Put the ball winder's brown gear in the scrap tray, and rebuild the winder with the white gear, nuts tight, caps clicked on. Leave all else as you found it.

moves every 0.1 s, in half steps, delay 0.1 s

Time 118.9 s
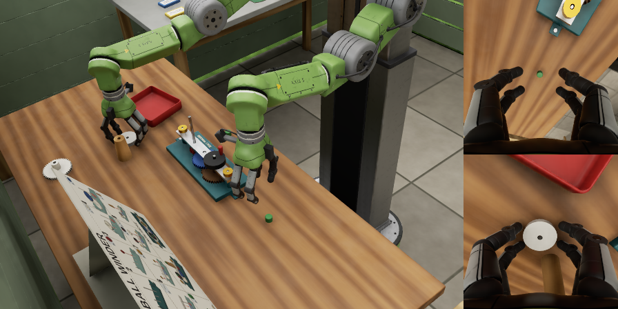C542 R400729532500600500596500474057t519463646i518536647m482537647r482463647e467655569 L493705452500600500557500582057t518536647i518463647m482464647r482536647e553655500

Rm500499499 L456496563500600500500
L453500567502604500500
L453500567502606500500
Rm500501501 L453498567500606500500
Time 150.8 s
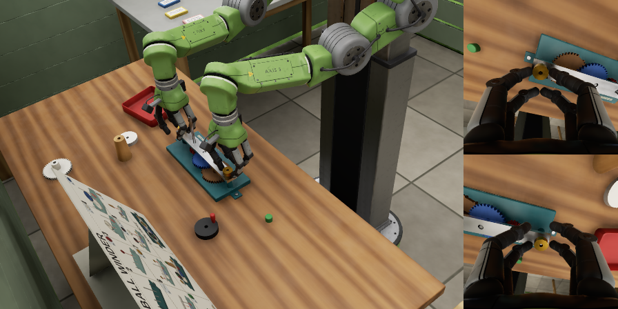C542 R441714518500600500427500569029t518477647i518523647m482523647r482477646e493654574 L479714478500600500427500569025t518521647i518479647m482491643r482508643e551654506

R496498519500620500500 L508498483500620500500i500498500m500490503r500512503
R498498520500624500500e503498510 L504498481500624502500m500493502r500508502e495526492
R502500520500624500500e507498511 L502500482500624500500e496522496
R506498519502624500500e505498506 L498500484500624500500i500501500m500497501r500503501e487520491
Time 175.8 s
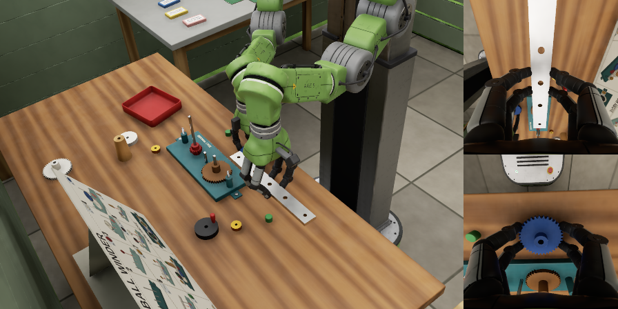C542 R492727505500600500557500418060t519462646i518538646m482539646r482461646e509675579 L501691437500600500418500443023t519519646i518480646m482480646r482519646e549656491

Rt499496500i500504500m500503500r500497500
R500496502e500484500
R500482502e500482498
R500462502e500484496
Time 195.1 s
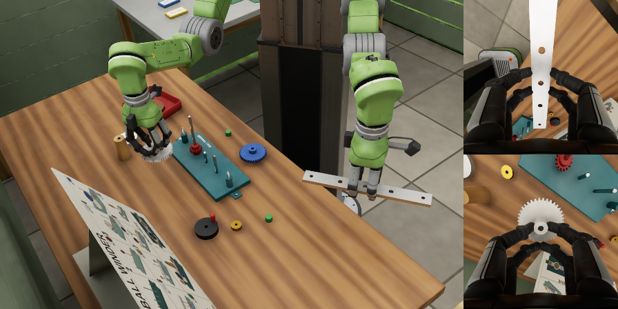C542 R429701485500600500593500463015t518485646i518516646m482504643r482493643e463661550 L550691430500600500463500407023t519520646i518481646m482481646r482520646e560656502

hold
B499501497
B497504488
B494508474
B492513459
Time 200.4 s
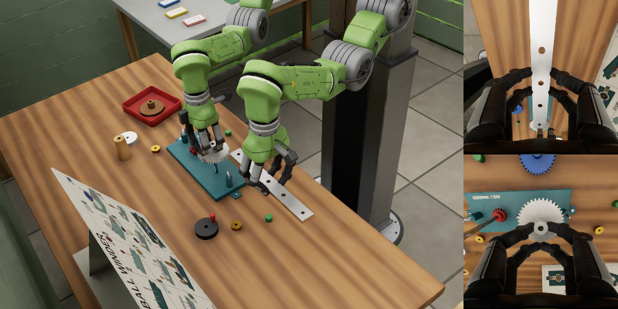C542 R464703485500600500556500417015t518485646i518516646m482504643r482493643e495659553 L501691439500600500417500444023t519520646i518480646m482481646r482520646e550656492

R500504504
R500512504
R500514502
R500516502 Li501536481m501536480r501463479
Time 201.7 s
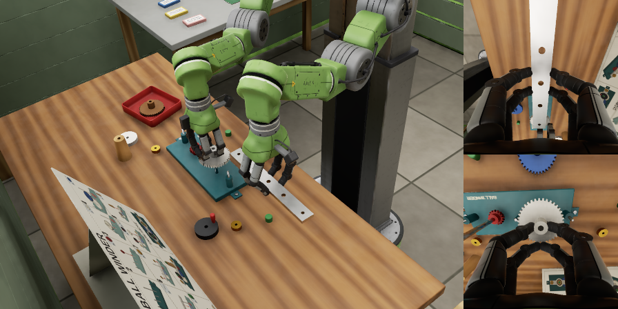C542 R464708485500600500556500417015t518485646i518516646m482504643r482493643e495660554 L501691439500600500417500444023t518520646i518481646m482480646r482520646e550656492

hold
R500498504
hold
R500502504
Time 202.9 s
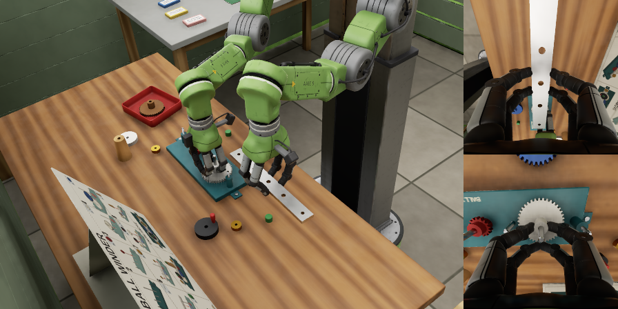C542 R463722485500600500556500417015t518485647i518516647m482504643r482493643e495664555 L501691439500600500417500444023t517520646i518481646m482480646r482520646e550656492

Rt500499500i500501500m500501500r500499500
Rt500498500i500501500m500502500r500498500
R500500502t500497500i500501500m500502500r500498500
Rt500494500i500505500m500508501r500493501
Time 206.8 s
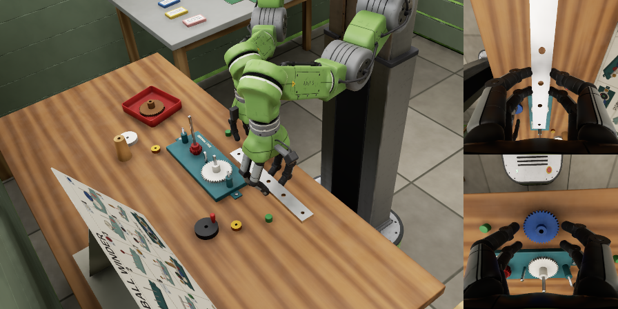C542 R492720505500600500556500417067t518458647i518541647m482542646r482458646e510672578 L501691439500600500417500444023t517520646i518481646m482480646r482520646e549656492

R500534502
R502534504
R502526502
R500514502
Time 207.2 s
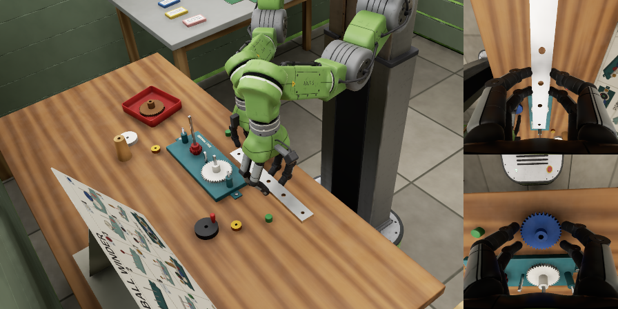C542 R492726505500600500556500417067t518458647i518541647m482542646r482458646e510674579 L501691439500600500417500444023t517520646i518481646m482480646r482520646e549656492

Rt500503500i500497500m500497500r500503500
Rt500508500i500492500m500491500r500508500
Rt500512500i500488500m500488500r500512500
Rt500508500i500493500m500492500r500508500
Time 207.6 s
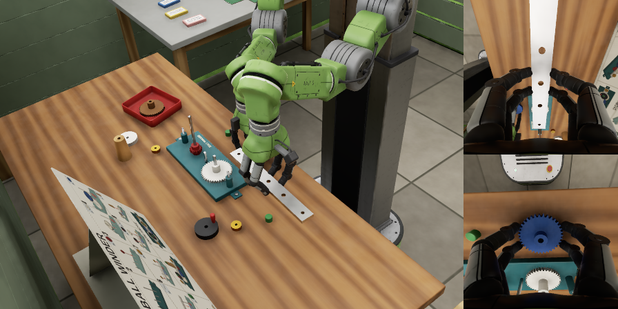C542 R491727504500600500556500417058t518463647i518537647m482537646r482462646e510674579 L501691439500600500417500444023t517520646i518481646m482480646r482520646e549656492

Rt500504499i500493499m500494499r500506499
Rt500510497i500483496m500484497r500515497
Rt500517495i500474492m500475493r500525493
Ri500475493r500524494 Lt501475488i499535481m499536480r499463479
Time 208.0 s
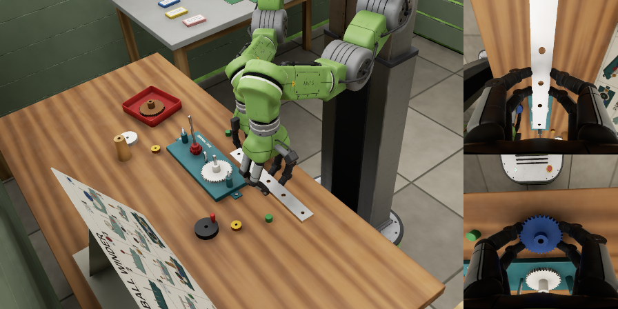C542 R491727504500600500556500417053t519466646i518535646m482534646r482465646e510674579 L501691439500600500417500444023t517520646i518481646m482480646r482520646e549656492

R500496504i500476494m500477494
R500482504
R500462502
R502430502
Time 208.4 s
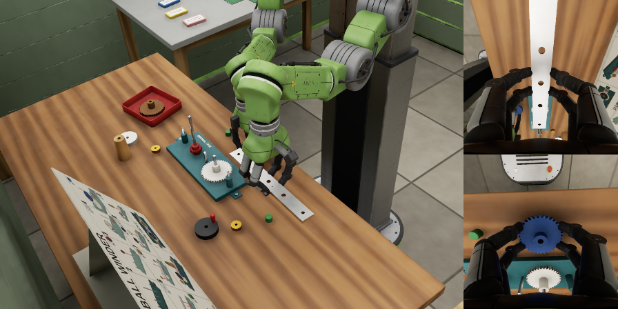C542 R491724505500600500556500417052t519466646i518534646m482534646r482465646e510673579 L501691439500600500417500444023t518520646i518480646m482480646r482520646e549656492

R502404502
R502406502
R498426500500502500500
R490458499502514500500e495470486 Le498502498
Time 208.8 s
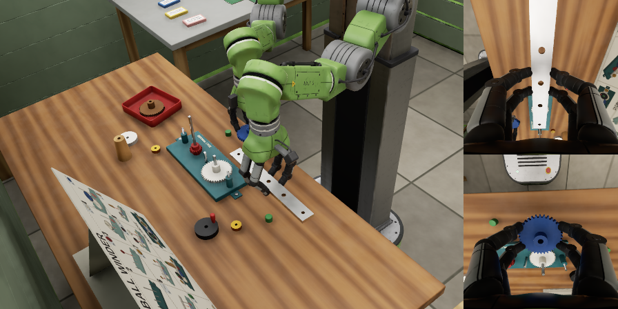C542 R491706505500600499556499417052t519466646i518534646m482534646r482465646e509668576 L501691439500600500417500444023t518520646i518480646m482480646r482520646e549656492

R478484498502530500500
R455496493502558500500
R436500488500584500500e477496474 Le500502500
R426498485500600500500
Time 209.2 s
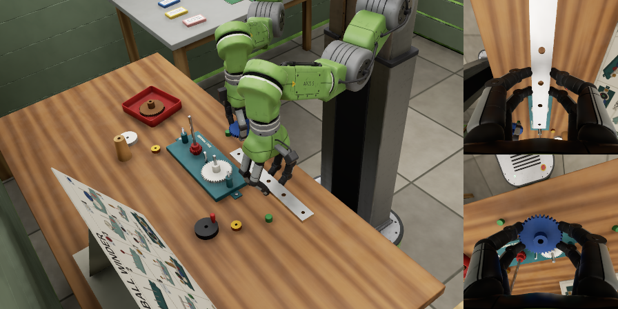C542 R483705503500600500521500402052t519466646i518534646m482534646r482465646e506666572 L501691439500600500417500444023t518520646i518480646m482480646r482520646e549657492

R422498486500604500500
R422496486498606500500
R424496488498604502500
R435498491498590502500
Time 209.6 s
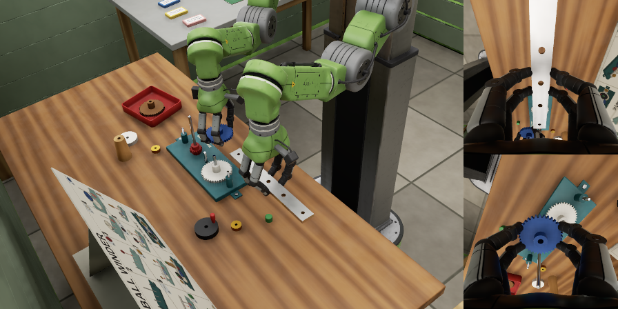C542 R467705499500600500449500414052t519466646i518534646m482534646r482465646e499666565 L501691439500600500417500444023t518520646i518480646m482480646r482520646e549657492

R449504493500570500500
R470524497500542500500
R488542499498518502500
R500536502498504502500
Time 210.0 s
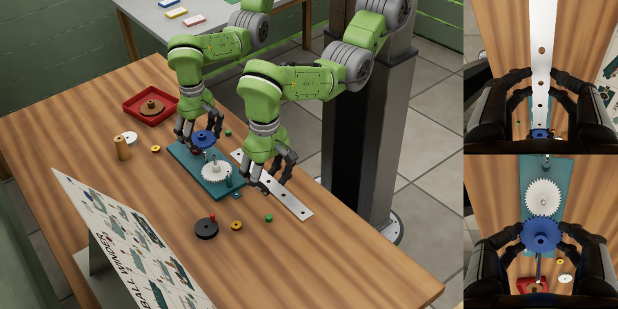C542 R460708498501600501423501436052t519466646i518534646m482534646r482465646e495666562 L501691439500600500417500444023t518520646i518480646m482480646r482520646e549657492

R502518504
R502510504
R502514504
R500516502
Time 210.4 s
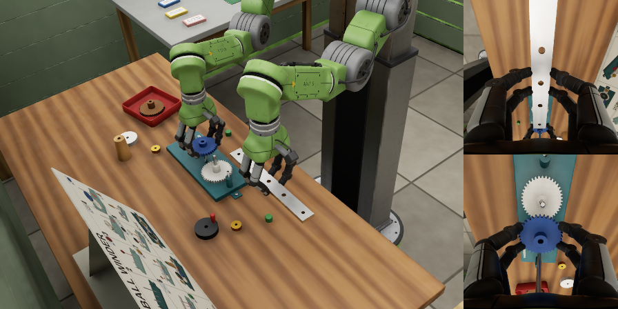C542 R460713498500600500423500436052t519466646i518534646m482534646r482465646e496668564 L501691439500600500417500444023t518520646i518480646m482480646r482520646e549657492

R500514502
R500508502
hold
hold
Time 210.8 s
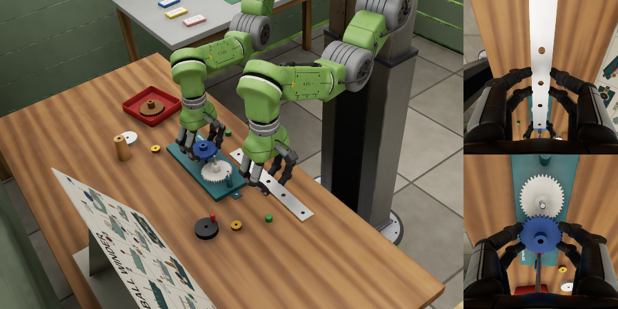C542 R460715498500600500423500436052t519466646i518534646m482534646r482465646e496669564 L501691439500600500417500444023t518520646i518480646m482480646r482520646e549657492

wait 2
R500508504t499524493i501466489m501466489r501535488
R500518504t499527491i501462486m501462486r501539486
R500530502i501461486m501462486r501539485
R502534502i501461486m501462486r501539486
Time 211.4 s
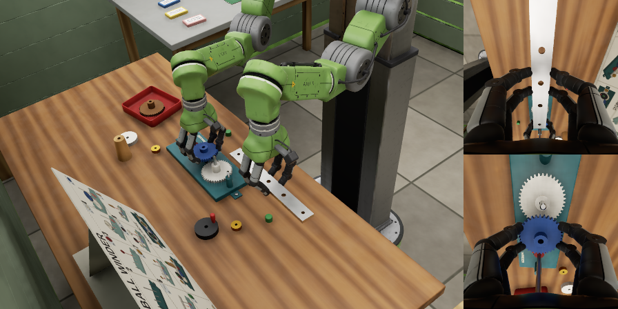C542 R460719498500600500423500436051t519467646i518534646m482534646r482466646e497669564 L501691439500600500417500444023t518520646i518480646m482480646r482520646e549657492

R500530504i501461486m501462486r501538486
R500518504i501461486m501461486r501538486
R500508502
Rt499520494i501470491m501470491r501530491
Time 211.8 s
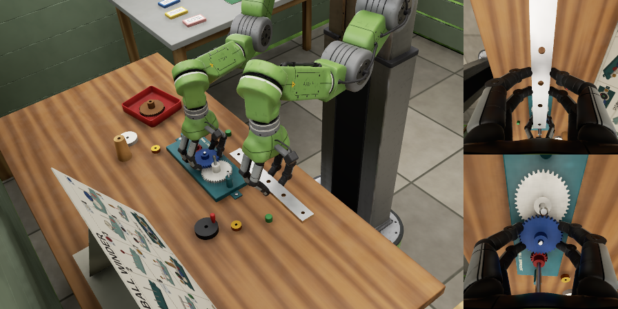C542 R460723498500600500423500436051t519467646i518534646m482534646r482466646e497670565 L501691439500600500417500444023t518520646i518480646m482480646r482520646e549657492

Rt500507498i500489498m500489498r500511498
Rt500499500i500501500m500501500r500499500
Rt500499500i500501500m500501500r500499500
Rt500499500i500501500m500502500r500499500
Rt500498500i500502500m500502500r500499500
R500496504t500495500i500505500m500505500r500495500
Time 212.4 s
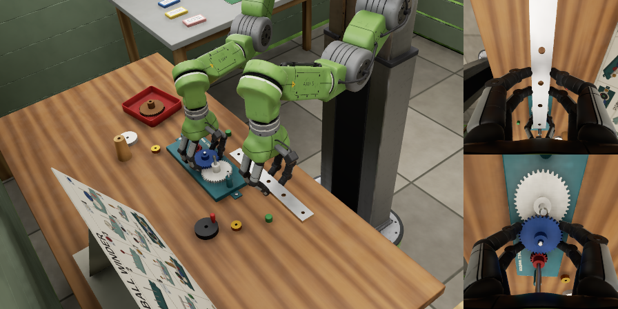C542 R460724498500600500423500436057t519464646i518537646m482536646r482463646e497670565 L501691439500600500417500444023t518520646i518480646m482480646r482520646e549657492

R500482504t499493500i500506500m500506500r500494500
R500462502t499495500
R500428502t499498500i500502500m500502500r500498500
R500400502
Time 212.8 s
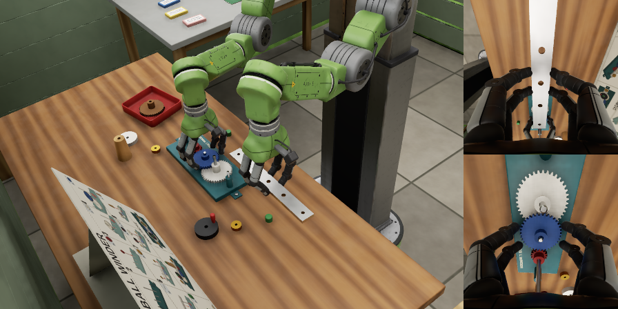C542 R460719498500600500423500436068t518458646i518542646m482542646r482458646e496669565 L501691439500600500417500444023t518520646i518480646m482480646r482520646e549657492

R502384502m500500501
R502386502
R502408502
R500438502502498500500t500503501i500497501m500497500r500503501
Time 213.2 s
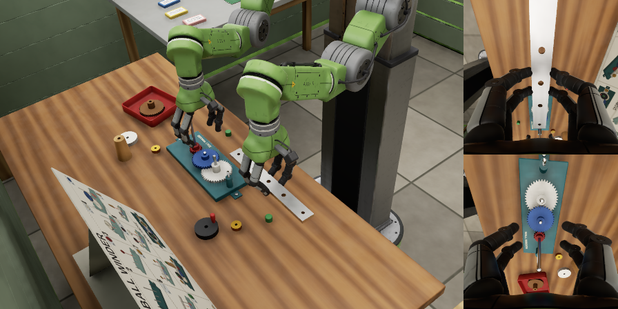C542 R460696498500600499423499436068t518458646i518542646m482542647r482458646e495661561 L501691439500600500417500444023t518520646i518480646m482480646r482520646e549657492

R496470504502486500500t500509501i500491501m500491500r500509501 L500496504
R491488507502470500500t500512500i500488500m500488499r500512500
R483498512500442500500t500512500i500488500m500488500r500512500
R476498517500416500500t500512500i500488500m500488500r500512500
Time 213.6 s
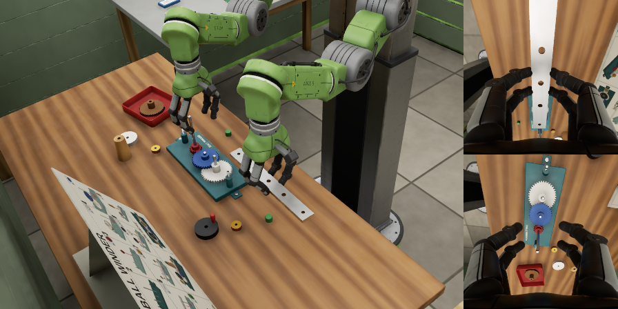C542 R458691498500600500433500426050t518468647i518533647m482533646r482467647e494656561 L501691439500600500417500444023t518520646i518480646m482480646r482520646e549656492

R472500521500400500500t500507498i500490498m500490498r500510498
R472498521500396500500t500501500i500498500m500499500r500501500 L501498506
R470500523500394500500t500501500i500499500m500499500r500501500 L492498517
R470498525500394500500t500511497i500485496m500486496r500514496 L479496534
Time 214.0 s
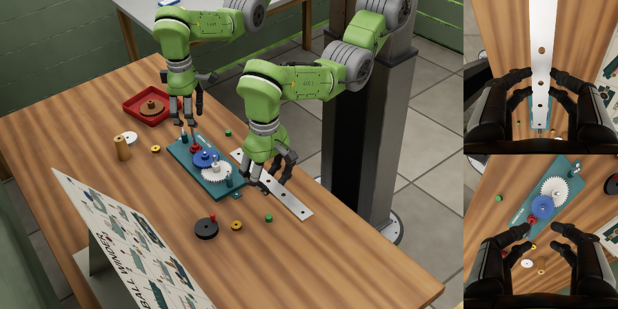C542 R453691502500600500497500400033t518475646i518524646m482525646r482476646e492652564 L501691439500600500417500444023t518520646i518480646m482480646r482520646e549657493

R469498527500392500500t500501500i500498500m500499500r500501500 L460496560
R469498527500392500500t500506499i500491498m500491498r500509498 L444498584
R465500528498392502500t500495502i500507502m500506502r500494502 L432498601
R463500528498394502500 L428498606
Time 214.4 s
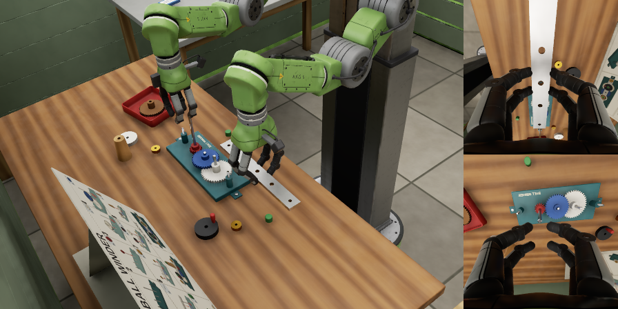C542 R446691507501600500567500426020t518481645i518517645m482518645r482482645e491649566 L492691452500600499417500444023t518520646i518480646m482480646r482520646e548656498

R461498528500394500500 L428498606
R460498526500394500500 L430498606
R460498524500392502500 L428498606
R458498522498392502500 L428496604
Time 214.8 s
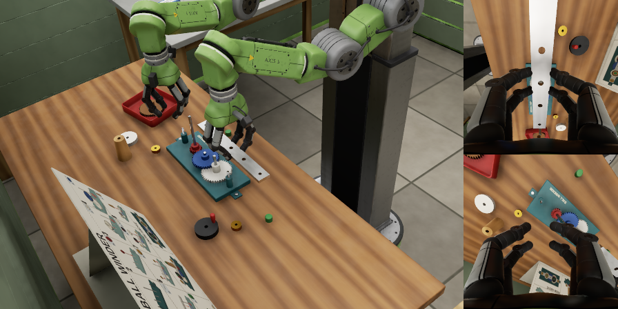C542 R438691512501600500600499492030t518477646i518523646m482523646r482477646e488644568 L477691474500600499417500444023t518520646i518480646m482480646r482520646e543654504

R456498521498392502500 L432496601502498500500
R455498517500394502500 L435498595
R455498515500394502500 L449502576
R455498513500394502500 L469506549
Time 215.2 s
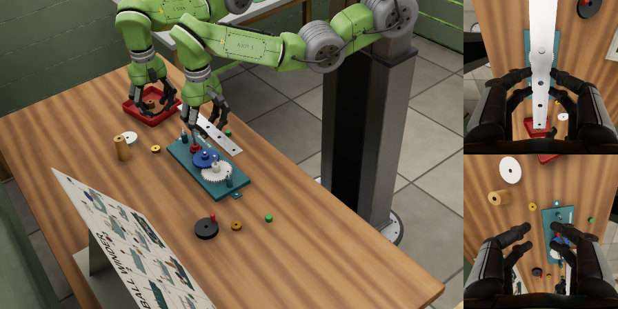C542 R428691515500600500578500563030t518477647i518523646m482523646r482477646e483639568 L463691494501600499418501443023t518520646i518480646m482480646r482520646e534651508

R459498508498394502500 L486504524
R462498506498398502500
R472506503500414502500
R480522502500438502500
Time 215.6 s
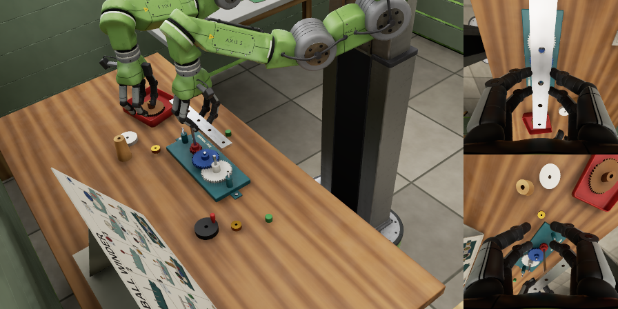C542 R419691517500600500517500599030t518477647i518523646m482523646r482477646e478635566 L460692498501600500418500443023t518520646i518480646m482480646r482520646e533651509

R490554501500466500500 L504498500500500502500
R498584502500486500500 L502498500
R502604502
R504608500498500502500
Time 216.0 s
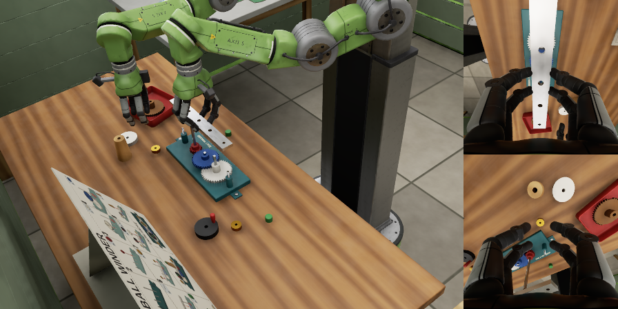C542 R417704517501600501494499600030t518477647i518523646m482523646r482477646e477641566 L460692498500600500418500443023t518520646i518480646m482480646r482520646e533651509

R504588500
R504556500
R502526502
hold
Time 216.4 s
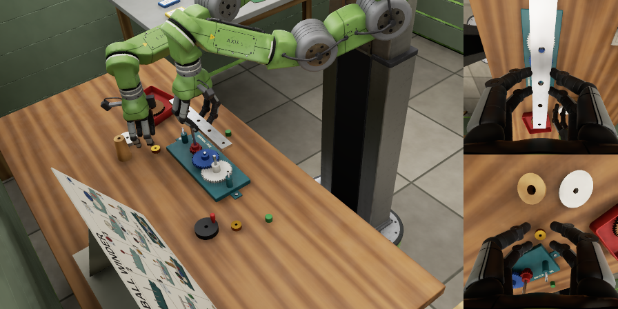C542 R417719517501600500494500600030t518477647i518523646m482523646r482477646e476646565 L459692498500600500418500443023t518520646i518480646m482480646r482520646e533651509

hold
hold
hold
hold
